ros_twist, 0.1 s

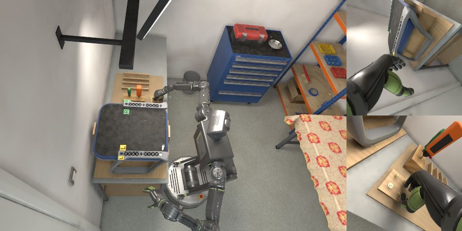R 301 -627 789, 0 -1 -100, 100 -5 0, 8, tips 17 30 106, 18 63 108, 6 43 74, -10 40 66, -22 39 59. L 487 303 1105, 58 0 -81, 2 100 1, 73, tips 15 -3 125, 21 -91 126, 4 -91 125, -13 -91 122, -27 -92 108. Base. Camera 567 560 2486, -19 -50 -84, -98 15 13

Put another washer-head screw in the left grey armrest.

right_twist: {linear: {x: -0.005, y: 0.003, z: -0.045}, angular: {x: 0.00, y: 0.00, z: 0.00}}
right_gripper: {position: 0.009}
right_thumb: {thumb_x: 0.000, thumb_y: 0.000, thumb_z: 0.000}
right_index: {index_x: 0.000, index_y: 0.000, index_z: 0.000}
right_middle: {middle_x: 0.000, middle_y: 0.000, middle_z: 0.000}
right_ring: {ring_x: 0.000, ring_y: 0.000, ring_z: 0.000}
right_little: {little_x: 0.000, little_y: 0.000, little_z: 0.000}
left_twist: {linear: {x: 0.000, y: 0.000, z: 0.000}, angular: {x: 0.00, y: 0.00, z: 0.00}}
left_gripper: {position: 0.073}
left_thumb: {thumb_x: 0.000, thumb_y: 0.000, thumb_z: 0.000}
left_index: {index_x: 0.000, index_y: 0.000, index_z: 0.000}
left_middle: {middle_x: 0.000, middle_y: 0.000, middle_z: 0.000}
left_ring: {ring_x: 0.000, ring_y: 0.000, ring_z: 0.000}
left_little: {little_x: 0.000, little_y: 0.000, little_z: 0.000}
cmd_vel: {linear: {x: 0.000, y: 0.000}, angular: {z: 0.00}}
